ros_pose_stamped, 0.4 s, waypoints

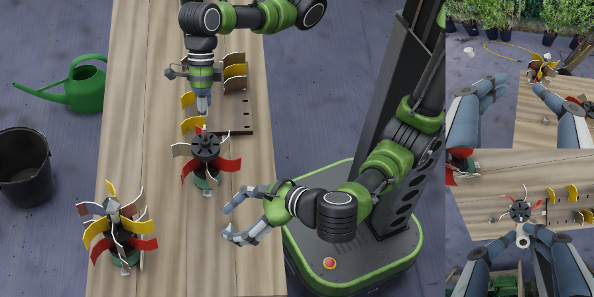R 534 -54 339, 0 -1 -100, -41 -91 1, 9, tips 0 -12 145, 12 13 147, -12 15 146. L 623 303 423, 78 -28 -56, -34 -94 0, 40, tips 0 29 145, 12 -28 147, -12 -28 147. Base. Camera 873 844 1543, -23 -52 -82, -91 41 -1
right_pose: {position: {x: 0.5336, y: -0.0536, z: 0.3386}, orientation: {x: 0.978, y: -0.208, z: 0.000, w: 0.004}}
right_gripper: {position: 0.0086}
right_thumb: {thumb_x: 0.0000, thumb_y: -0.0116, thumb_z: 0.1450}
right_index: {index_x: 0.0115, index_y: 0.0133, index_z: 0.1465}
right_middle: {middle_x: -0.0115, middle_y: 0.0148, middle_z: 0.1460}
left_pose: {position: {x: 0.6225, y: 0.3029, z: 0.4235}, orientation: {x: 0.870, y: -0.152, z: 0.461, w: 0.082}}
left_gripper: {position: 0.0399}
left_thumb: {thumb_x: 0.0000, thumb_y: 0.0287, thumb_z: 0.1454}
left_index: {index_x: 0.0115, index_y: -0.0284, index_z: 0.1466}
left_middle: {middle_x: -0.0115, middle_y: -0.0283, middle_z: 0.1469}
base: {forward: 0.0000, left: 0.0000, turn_left: 0.000}

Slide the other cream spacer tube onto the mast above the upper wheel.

right_pose: {position: {x: 0.5338, y: -0.0532, z: 0.2804}, orientation: {x: 0.978, y: -0.209, z: 0.004, w: 0.018}}
right_gripper: {position: 0.0000}
right_thumb: {thumb_x: 0.0000, thumb_y: -0.0026, thumb_z: 0.1414}
right_index: {index_x: 0.0115, index_y: 0.0044, index_z: 0.1435}
right_middle: {middle_x: -0.0115, middle_y: 0.0077, middle_z: 0.1439}
left_pose: {position: {x: 0.6225, y: 0.3030, z: 0.4235}, orientation: {x: 0.870, y: -0.152, z: 0.461, w: 0.082}}
left_gripper: {position: 0.0395}
left_thumb: {thumb_x: 0.0000, thumb_y: 0.0280, thumb_z: 0.1452}
left_index: {index_x: 0.0115, index_y: -0.0284, index_z: 0.1465}
left_middle: {middle_x: -0.0115, middle_y: -0.0277, middle_z: 0.1471}
base: {forward: 0.0000, left: -0.0001, turn_left: 0.000}
